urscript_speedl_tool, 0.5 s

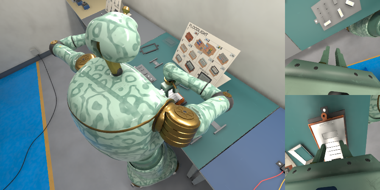R 45 782 548, -2 100 0, -86 -1 -51, 45. L -303 664 811, 1 100 0, -16 0 -99, 20. Base. Camera 855, -14 81 57, 98 18 0

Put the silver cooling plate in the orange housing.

speedl(in_tool([0.000, -0.006, 0.020, 0.01, 0.00, -0.03]), a=5) # right
rq_move(175) # right
speedl(in_tool([0.000, 0.000, 0.000, 0.00, 0.00, 0.00]), a=5) # left
rq_move(209) # left
set_base([0.000, 0.000, 0.000])
